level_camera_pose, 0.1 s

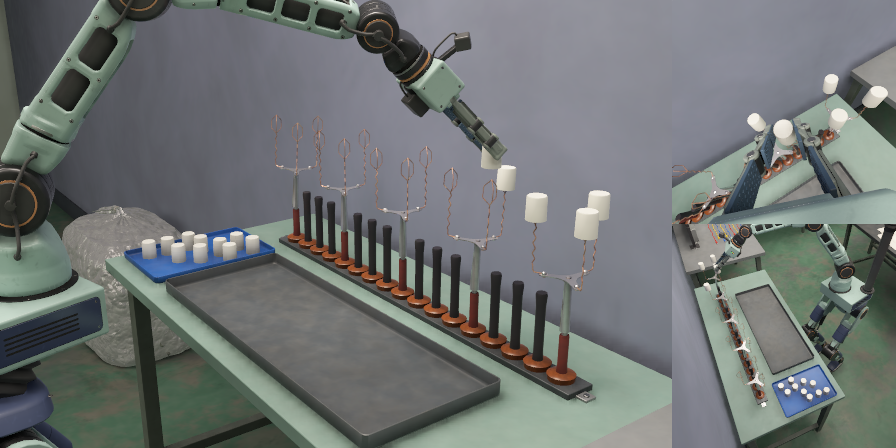R 247 309 1323, 67 71 21, 29 1 -96, 32. Base. Camera 696, -1 32 95, 100 2 0
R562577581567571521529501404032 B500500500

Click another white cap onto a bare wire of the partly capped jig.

R562578581568571520528500404000
